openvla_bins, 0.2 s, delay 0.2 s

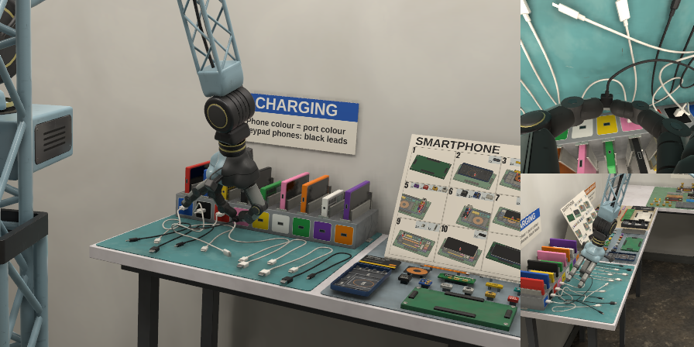R -52 100 1679, 4 85 52, -82 -26 50, 8, tips 0 -18 158, 30 126 155, 0 14 161, -30 127 155. Camera 495, 5 -98 -20

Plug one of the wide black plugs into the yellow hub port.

123 128 121 138 160 150 0 128 128 128 128 128 128 128 128 128 128 128 128
